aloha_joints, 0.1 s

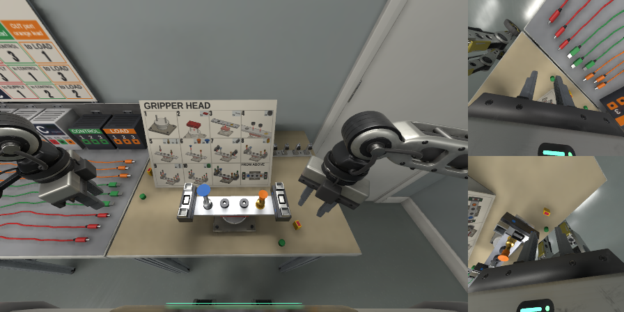R joints 72 63 -82 136 -93 88 108, 279 -191 991, -12 9 -99, -59 -81 0, 36. L joints 89 90 -99 130 -97 82 163, 301 350 990, 0 0 -100, 84 54 0, 34. Torso joints 489. Base. Head 0 49. Camera 118 0 1360, 66 0 -75, 0 -100 0
[1.551, 1.572, -1.728, 2.267, -1.686, 1.430, 2.846, 0.31, 1.258, 1.098, -1.425, 2.369, -1.625, 1.527, 1.888, 0.32, 0.489, 0.000, 0.000, 0.000, 0.000, 0.851]

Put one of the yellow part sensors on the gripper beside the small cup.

[1.551, 1.572, -1.729, 2.267, -1.687, 1.429, 2.847, 0.31, 1.207, 1.168, -1.462, 2.342, -1.631, 1.409, 2.009, 0.32, 0.490, 0.000, 0.000, 0.000, 0.000, 0.850]
